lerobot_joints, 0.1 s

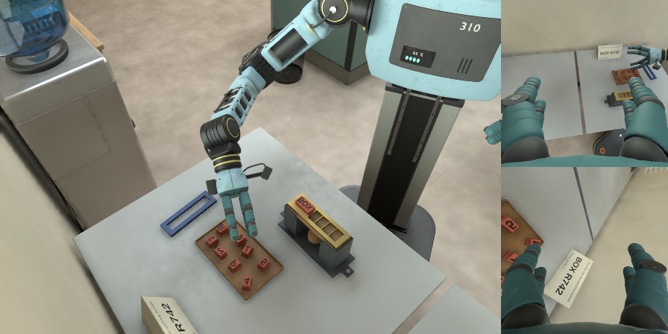R joints 8 44 -7 102 76 -50 -34, 571 -254 190, 66 55 -52, 41 31 86, 112, tips 19 -66 131, 19 66 131, -19 66 131, -19 -66 131. L joints 64 64 -27 135 -98 81 -58, 449 158 472, 66 -44 -61, -54 -84 1, 112, tips 19 66 131, 19 -66 131, -19 -66 131, -19 66 131. Torso joints 710. Base. Camera 926 -16 882, -57 -33 -75, -45 89 -6
{"right_j1.pos": 7.7, "right_j2.pos": 43.7, "right_j3.pos": -6.5, "right_j4.pos": 101.6, "right_j5.pos": 75.7, "right_j6.pos": -49.5, "right_j7.pos": -34.0, "right_grip.pos": 100, "right_thumb_x.pos": 18.6, "right_thumb_y.pos": -65.9, "right_thumb_z.pos": 131.1, "right_index_x.pos": 18.6, "right_index_y.pos": 65.8, "right_index_z.pos": 131.2, "right_middle_x.pos": -18.6, "right_middle_y.pos": 65.9, "right_middle_z.pos": 131.1, "right_ring_x.pos": -18.6, "right_ring_y.pos": -65.9, "right_ring_z.pos": 131.1, "left_j1.pos": 64.0, "left_j2.pos": 64.0, "left_j3.pos": -26.9, "left_j4.pos": 135.3, "left_j5.pos": -98.2, "left_j6.pos": 80.7, "left_j7.pos": -58.1, "left_grip.pos": 100, "left_thumb_x.pos": 18.6, "left_thumb_y.pos": 66.1, "left_thumb_z.pos": 131.0, "left_index_x.pos": 18.6, "left_index_y.pos": -66.2, "left_index_z.pos": 131.0, "left_middle_x.pos": -18.6, "left_middle_y.pos": -66.2, "left_middle_z.pos": 131.0, "left_ring_x.pos": -18.6, "left_ring_y.pos": 66.2, "left_ring_z.pos": 131.0, "t1.pos": 710.0, "forward.pos": 0.0, "left.pos": 0.0, "turn_left.pos": 0.0}

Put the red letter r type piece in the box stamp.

{"right_j1.pos": 6.6, "right_j2.pos": 40.0, "right_j3.pos": 1.0, "right_j4.pos": 102.4, "right_j5.pos": 73.4, "right_j6.pos": -62.9, "right_j7.pos": -4.3, "right_grip.pos": 100, "right_thumb_x.pos": 18.6, "right_thumb_y.pos": -65.8, "right_thumb_z.pos": 131.2, "right_index_x.pos": 18.6, "right_index_y.pos": 65.7, "right_index_z.pos": 131.2, "right_middle_x.pos": -18.6, "right_middle_y.pos": 65.7, "right_middle_z.pos": 131.2, "right_ring_x.pos": -18.6, "right_ring_y.pos": -65.7, "right_ring_z.pos": 131.2, "left_j1.pos": 64.0, "left_j2.pos": 64.0, "left_j3.pos": -26.9, "left_j4.pos": 135.2, "left_j5.pos": -98.1, "left_j6.pos": 80.8, "left_j7.pos": -58.1, "left_grip.pos": 100, "left_thumb_x.pos": 18.6, "left_thumb_y.pos": 66.1, "left_thumb_z.pos": 131.0, "left_index_x.pos": 18.6, "left_index_y.pos": -66.2, "left_index_z.pos": 131.0, "left_middle_x.pos": -18.6, "left_middle_y.pos": -66.2, "left_middle_z.pos": 131.0, "left_ring_x.pos": -18.6, "left_ring_y.pos": 66.2, "left_ring_z.pos": 131.0, "t1.pos": 709.7, "forward.pos": 0.1, "left.pos": 0.0, "turn_left.pos": 0.0}
